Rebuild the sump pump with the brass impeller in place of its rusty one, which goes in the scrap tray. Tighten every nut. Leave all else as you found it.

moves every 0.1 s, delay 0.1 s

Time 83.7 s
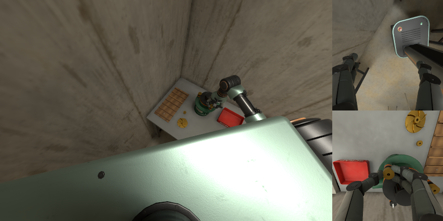C564 R581669339500600500407500536015t500484645i512516647m488515646e605611263 L432704224500600500600500494126t500575646i512426647m488426647e440597162

R499499500500440500500
R499498500500440500500i500486495
R499498500500440500500t500512495i500489496m500493498
R499498500500441500500m500494498
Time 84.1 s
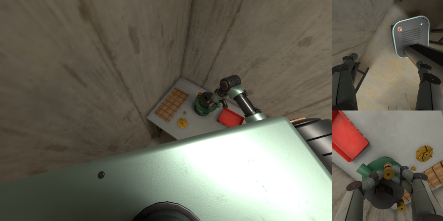C564 R581668339500600500407500463014t500484645i512516646m488515646e605611263 L432704224500600500600500494126t500575646i512426647m488426647e440597162

R499498499500440500500t500511496i500490496
R499499499500440500500
R499499499500441500500
R499498499500447500500
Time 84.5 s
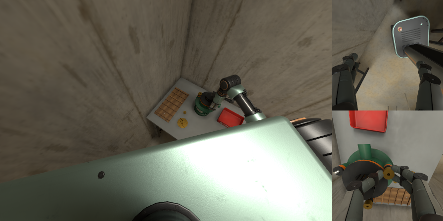C564 R581668339500600500476500403015t500484645i512516647m488515646e605611263 L432704224500600500600500494126t500575646i512426647m488426647e440597162

R499499499500458500500
R499499499500474500500
R500498499500489500500
hold
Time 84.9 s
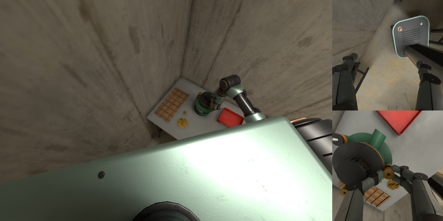C564 R581668339500600500516500401015t500484645i512516646m488515646e605612263 L432704224500600500600500494126t500575646i512426647m488426647e440597162

R500499499
Rt500510496i500491497m500494498
R500497499501502500500t500504499i500496499m500498499
R500496499500505500500t500499500i500501500m500501500
R500494499500515500500t500498500i500502500m500502500
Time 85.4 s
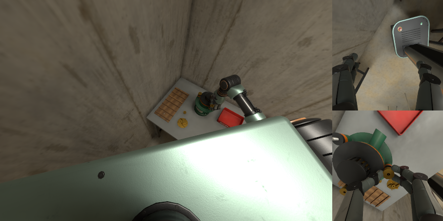C564 R581668339499600500513500401017t500482646i512516647m488516646e605611263 L432704224500600500600500494126t500575646i512426647m488426647e440597162

R500493500500527500500t500497500i500503500m500503500
R500495499500542500500t500497500i500504500m500504500
R500498499500552500500t500497500i500504500
R500500499500559500500
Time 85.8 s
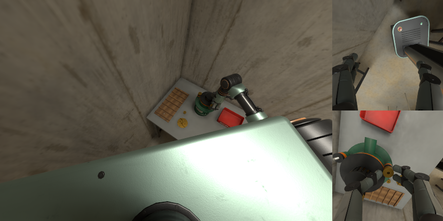C564 R581666339500600500461500408024t500479646i512521647m488520646e606610264 L432704224500600500600500494126t500575646i512426647m488426647e440597162

R500500499500561500500t500498500m500502501
R500499499500561500500
R500499499500560500500
R500499499500560500500t500499500m500501500
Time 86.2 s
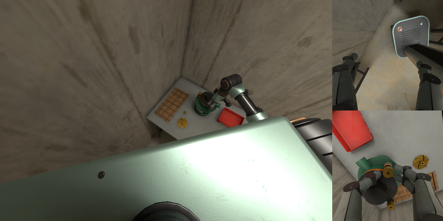C564 R581667339500600501405500468028t500477646i512522647m488522647e607610263 L432704224500600500600500494126t500575646i512426647m488426647e440597162

R499499499500561500500
R499499499500561500500
R499499499500561500500
R499499499500561500500
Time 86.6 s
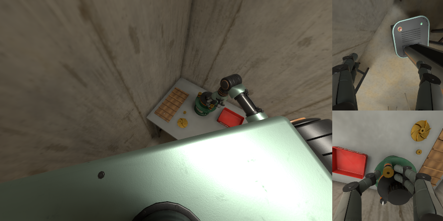C564 R581666339500600500409500541029t500476646i512522647m488522647e606610263 L432704224500600500600500494126t500575646i512426647m488426647e440597162

R499499499500561500500
R499499499500561500500
R499500499500560500500
R498500499500561500500
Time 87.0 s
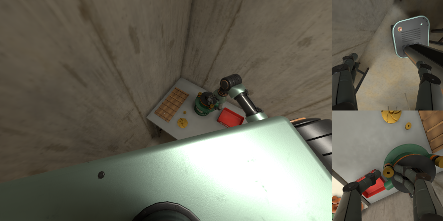C564 R581667338500600500481500598029t500476646i512522647m488522647e606611263 L432704224500600500600500494126t500575646i512426647m488426647e440597162

R499499499500560500500
R499499500500561500500
R499499500500560500500
R499499500500561500500
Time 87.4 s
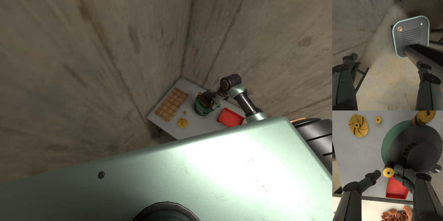C564 R581667338500600500552500586029t500476646i512522647m488522647e606611263 L432704224500600500600500494126t500575646i512426647m488426647e440597162

R499499500500561500500
R499499501500561500500
R499500501500560500500
R500500500500560500500
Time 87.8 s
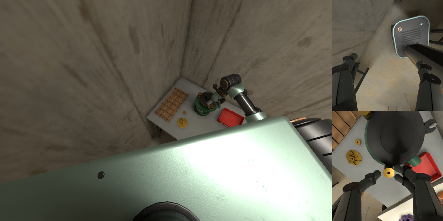C564 R580667339499600500600501507029t500476646i512522647m488522647e606611264 L432704224500600500600500494126t500575646i512426647m488426647e440597162

R500500500500561500500
R500501500500561500500
R500503500500554500500
R500504500500545500500
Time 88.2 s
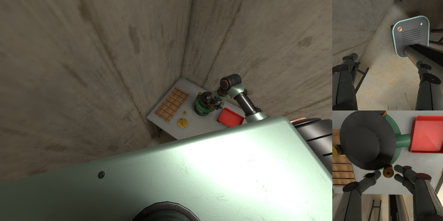C564 R580667339499600500578501438029t500476646i512522647m488522647e606611264 L432704224500600500600500494126t500575646i512426647m488426647e440597162

R500503500500530500500
R499501500500514499500
hold
R499499500500500500500
